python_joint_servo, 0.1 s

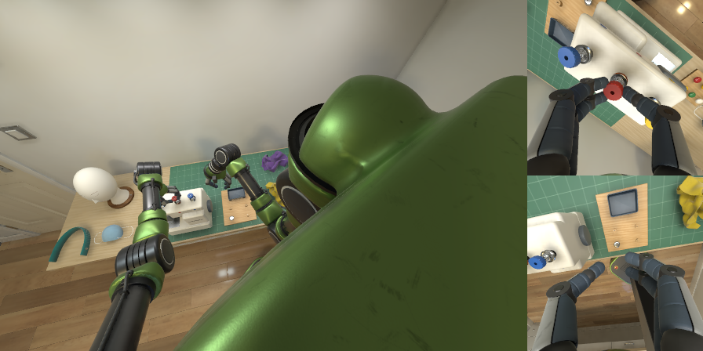R joints 11 -1 116 33 -90 131, 485 -241 1096, 0 0 -100, -70 -71 0, 28, tips 0 -23 146, 12 22 147, -12 22 147. L joints -28 44 41 -24 -93 -73, 642 -60 1042, -4 -25 -97, 18 95 -25, 17, tips 0 17 144, 12 -17 146, -12 -16 146. Torso joints 841. Base. Camera 78 -54 1832, 33 -41 -85, -78 -62 0
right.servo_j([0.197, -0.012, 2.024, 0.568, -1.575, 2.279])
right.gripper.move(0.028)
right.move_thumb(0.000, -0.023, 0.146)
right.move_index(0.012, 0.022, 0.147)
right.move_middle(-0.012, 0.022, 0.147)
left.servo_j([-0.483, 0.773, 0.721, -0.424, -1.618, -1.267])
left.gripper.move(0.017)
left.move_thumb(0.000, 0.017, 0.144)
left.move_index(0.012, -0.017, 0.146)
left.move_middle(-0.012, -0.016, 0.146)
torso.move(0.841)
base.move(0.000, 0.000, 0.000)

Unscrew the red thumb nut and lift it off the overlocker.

right.servo_j([0.198, -0.011, 2.022, 0.569, -1.575, 2.279])
left.servo_j([-0.478, 0.820, 0.636, -0.282, -1.803, -0.695])
left.gripper.move(0.002)
left.move_thumb(0.000, -0.005, 0.134)
left.move_index(0.012, -0.002, 0.140)
left.move_middle(-0.012, 0.000, 0.139)
